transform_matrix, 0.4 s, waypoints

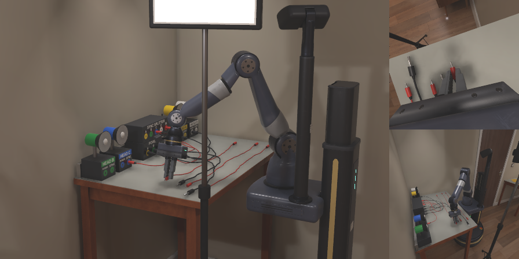R 415 329 841, 0 31 -95, 100 -2 0, 10. Base. Camera -655 2156 1563, 45 -86 -25, -89 -46 0
matrix: 0.018 1.000 0.005 0.415 0.951 -0.019 0.309 0.329 0.309 -0.001 -0.951 0.841; gripper: 0.010
base: 0.000 0.000 0.000

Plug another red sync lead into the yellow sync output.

matrix: 0.425 0.895 0.138 0.448 0.851 -0.447 0.277 0.285 0.310 0.000 -0.951 0.928; gripper: 0.000
